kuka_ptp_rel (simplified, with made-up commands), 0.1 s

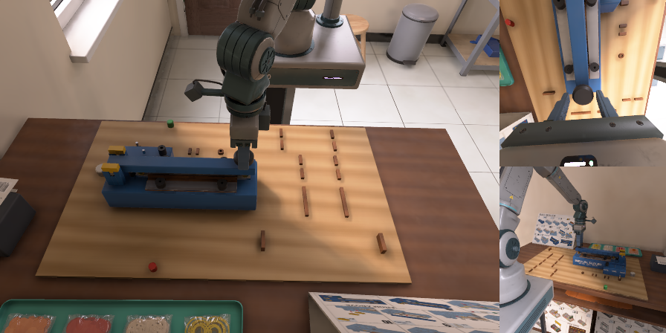R joints -11 33 -33 105 23 49 57, 540 -125 154, 0 0 -100, -100 1 0, 51. Torso joints 530. Base. Camera 978 -125 646, -63 2 -77, 0 100 3

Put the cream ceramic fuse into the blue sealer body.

PTP_REL {A1 0.19, A2 -1.10, A3 -0.19, A4 0.06, A5 -0.83, A6 0.68, A7 -0.88}
